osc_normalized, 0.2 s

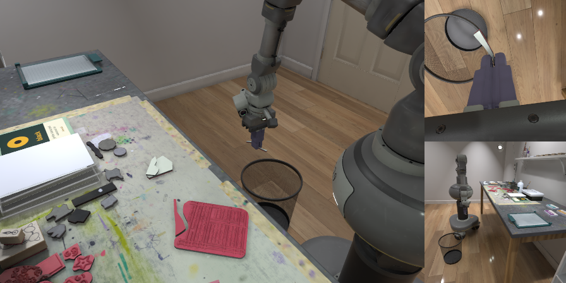R 366 -284 585, -1 0 -100, 75 66 0, 3. Camera 319 594 1215, 18 -79 -58, -98 -21 -1

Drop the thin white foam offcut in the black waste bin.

[-0.042, -0.181, -0.233, 0.003, -0.005, -0.055, 0.99]
